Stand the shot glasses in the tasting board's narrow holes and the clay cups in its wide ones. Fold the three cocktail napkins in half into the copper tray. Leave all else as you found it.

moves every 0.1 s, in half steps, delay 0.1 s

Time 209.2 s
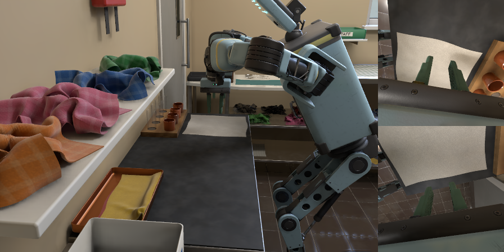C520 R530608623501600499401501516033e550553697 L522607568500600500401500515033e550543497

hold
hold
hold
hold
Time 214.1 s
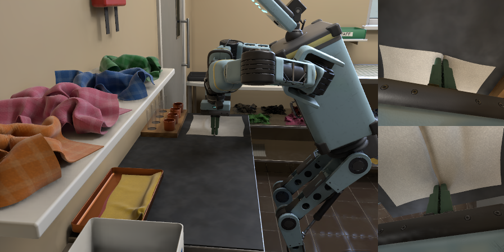C520 R529630622500600500401500516002e548565695 L522629568499600500401499517002e546551497

R504492500502500501500 L496494500
R503478499501502503500 L494480498
R502466501501502503500 L496466500501500503500
R500454500502500504500 L497454501
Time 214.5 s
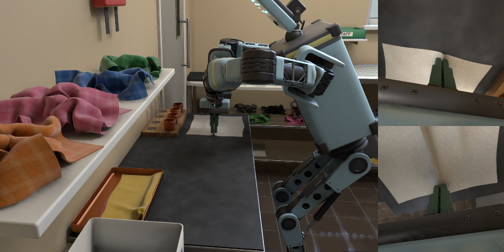C520 R530627622499600500401499517002e548563695 L521626567499600500401499516002e547551497

R498446499501500506500 L497446501501500506500
R498442499502502511500 L491442499501502510500
R497442498503504514500 L489444498501502513500
R494448498504504517500e509454494 L487448499503504518500e520490484
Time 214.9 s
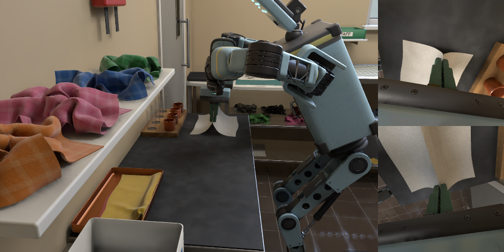C520 R530616621493600501402493518002e549556695 L520615567494600501402494517002e550546496

R492454497504504519500 L482454498503506521500
R492458495505506522500 L479458499505506522500
R492458495505506522500 L478458498505506522500
R489462495505506522500 L478462498505506522500
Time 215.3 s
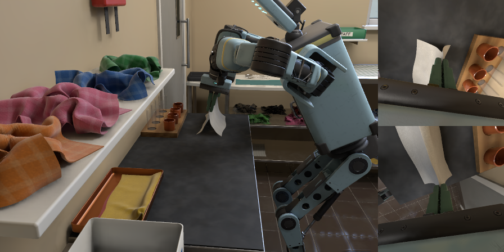C520 R528605621479598505405479521002e551547694 L516605567480598504404479520002e554543493

R487466494505506522500 L476466497506506520500
R487474491506508520500 L472474496506508520500
R485480490506508520500 L467480496506510520500
R482484491506510520500 L466484494506508520500
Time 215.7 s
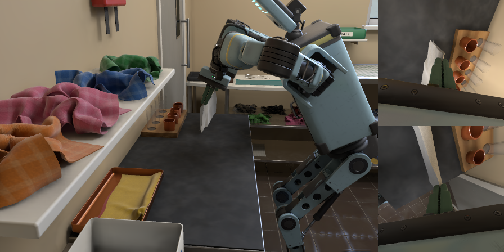C520 R525597619462592511411461525002e552540690 L510597566463592511411461525002e558543489

R482486488506510520500 L464486493506508520500
R482486488507510519500 L464486493506510520500
R482486488507508519500 L467488493507510519500
R485488490506508516500 L471490493506508516500
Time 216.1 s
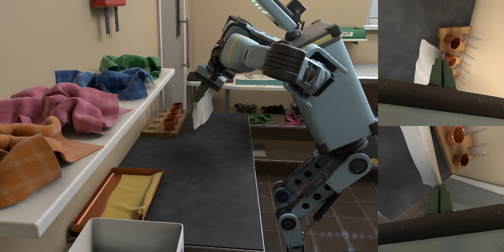C520 R521594616450585518420447529002e553536683 L502593565450585518420447529002e561546485

R488490492506506513500 L477492495504506512500
R491494496503504509500 L485494497503504509500
R495496497501502506500 L491496499
L496498500501500503500
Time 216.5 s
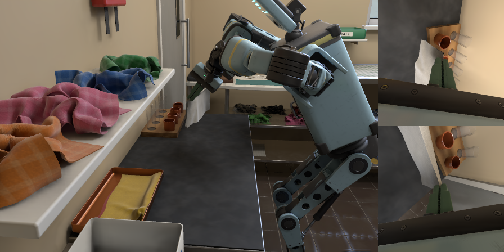C520 R518592615444579523427439530002e554534677 L497592564444580523426440530002e564548483

Le497506501
hold
hold
hold
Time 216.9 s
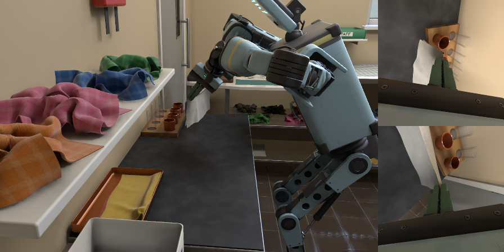C520 R518592615443579523427439530002e554534677 L497591564444579523426439530002e563549483

hold
hold
R500502500
hold
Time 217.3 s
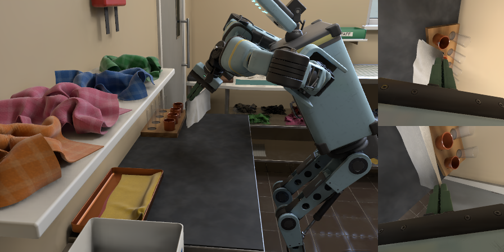C520 R518592615443579523427439530002e554534677 L497591564444579523426439530002e563549483

hold
hold
hold
hold
B500502500
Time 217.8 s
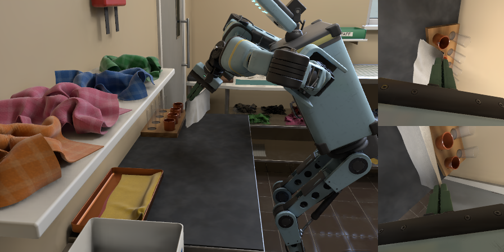C520 R518592615443579523427439530002e554534677 L497591564444579523426439530002e563549483

B501504501
L499502497 B502507503
B502510504
B502513504
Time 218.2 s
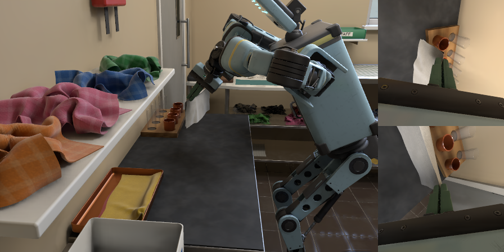C520 R518592613443579523427439530002e553534675 L497591563444579523426439529002e563549481

B503516505
B503518506
R498500499 B504520507
B504523507
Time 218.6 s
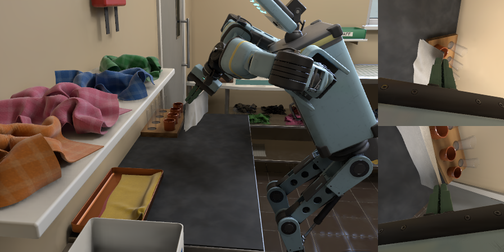C520 R515592604443579522426439529002e550534667 L495592553443579522426439528002e563549473

B504526508
B505528509
B506529510
B506531510
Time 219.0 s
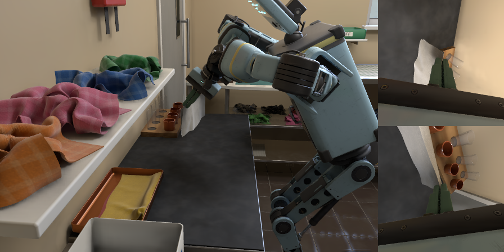C520 R512592591442579520426439527002e544534654 L493592539443579520425439526002e563549461

B506533511
B506534511
B506536512
B506537512
